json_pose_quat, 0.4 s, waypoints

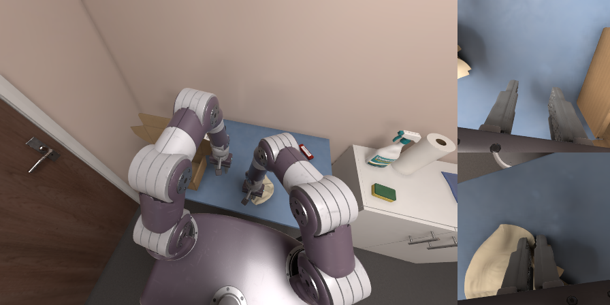R 352 -20 815, 0 -6 -100, 9 99 -6, 10. L 409 153 924, 0 0 -100, 2 100 0, 40. Base. Camera 11 19 1676, 55 14 -82, 24 -97 0
{"right": {"position": [0.352, -0.020, 0.815], "rotation": [0.001, -0.046, -0.998, 0.030], "gripper": 0.010}, "left": {"position": [0.409, 0.153, 0.924], "rotation": [0.002, 0.008, 1.000, 0.000], "gripper": 0.040}, "base": [0.000, 0.000, 0.000]}

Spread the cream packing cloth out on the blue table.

{"right": {"position": [0.350, -0.026, 0.812], "rotation": [0.006, -0.046, -0.998, 0.032], "gripper": 0.005}}
